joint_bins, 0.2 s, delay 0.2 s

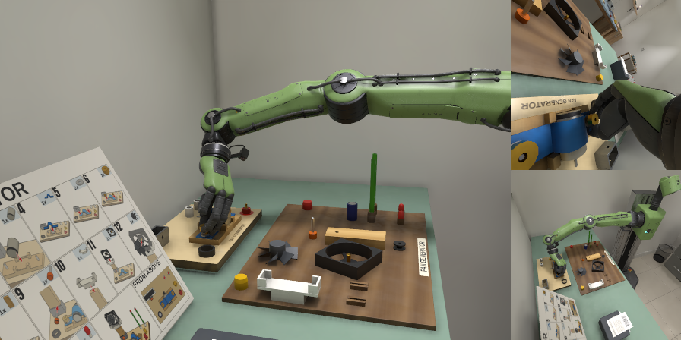R joints -46 96 30 76 41, 339 -727 60, 35 -27 -90, 61 80 0, 20, tips 15 28 124, 24 63 126, 7 63 126, -10 40 66. Torso joints 607. Base. Camera 1083 -176 428, -83 -48 -27, -49 87 -3

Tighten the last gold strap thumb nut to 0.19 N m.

120 133 127 120 174 4 129 137 124 127 124 126 128 124 126 128 128 127 128 128 128 128
